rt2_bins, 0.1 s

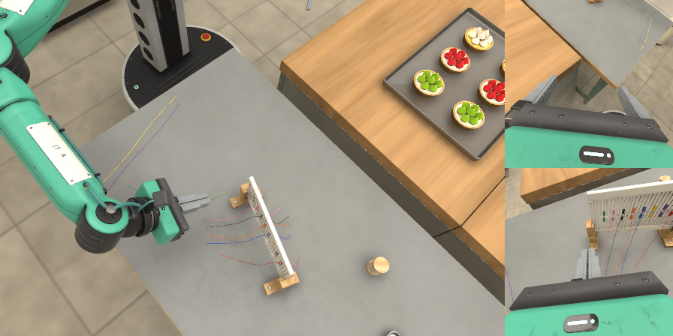R 688 -481 106, 24 79 -56, 96 -29 0, 1. L 452 26 135, 39 -65 -66, -84 -55 4, 110. Camera 883 -610 828, -22 32 -92, 72 70 7

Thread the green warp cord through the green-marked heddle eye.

0 136 130 129 130 128 123 243 128 128 128 128 128 128 0
